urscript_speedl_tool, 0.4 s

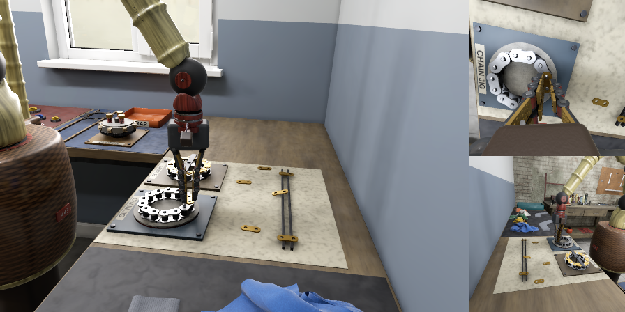R -95 402 765, 0 100 0, 99 0 11, 11. Base. Camera 1261, 1 37 93, 100 -4 0

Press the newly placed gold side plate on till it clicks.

speedl(in_tool([0.005, 0.007, -0.047, -0.01, -0.01, 0.09]), a=5)
rq_move(234)
set_base([0.000, 0.000, 0.000])
